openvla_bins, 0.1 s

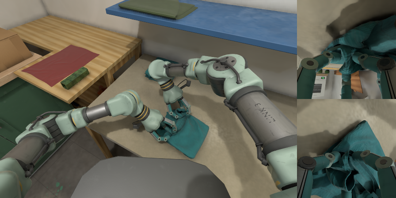R 166 69 664, 51 80 31, -27 49 -83, 25, tips 0 -21 147, 18 10 146, -18 10 147. L 89 143 599, 70 56 46, -25 -41 88, 25, tips 0 21 147, 17 -10 147, -17 -10 146. Base. Head 3 49. Camera 593, 0 -66 -75

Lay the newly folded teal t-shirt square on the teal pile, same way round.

127 128 128 128 128 128 54 128 126 128 131 129 128 126 129 128 128 128 128 128 128 128 54 128 129 128 130 127 128 126 126 128 128 128 128 128 128
